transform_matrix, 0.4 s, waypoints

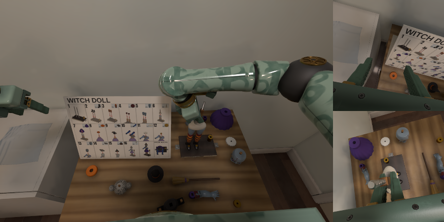R 433 -146 229, 0 -51 -86, -100 1 0, 9. L 426 396 324, 35 -1 -94, 1 -100 1, 67. Base. Head -3 52. Camera 123 -3 681, 61 -4 -79, -6 -100 0
right matrix: -0.005 -1.000 -0.003 0.433 -0.861 0.006 -0.509 -0.146 0.509 0.000 -0.861 0.229; gripper: 0.009
left matrix: 0.938 0.009 0.346 0.426 0.012 -1.000 -0.006 0.396 0.346 0.009 -0.938 0.324; gripper: 0.067
base: 0.000 0.000 0.000
head: -0.057 0.908

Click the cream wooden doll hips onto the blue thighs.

right matrix: -0.007 -1.000 -0.004 0.431 -0.866 0.008 -0.499 -0.148 0.499 0.000 -0.866 0.227; gripper: 0.000
left matrix: 0.938 0.009 0.346 0.425 0.011 -1.000 -0.005 0.395 0.346 0.008 -0.938 0.323
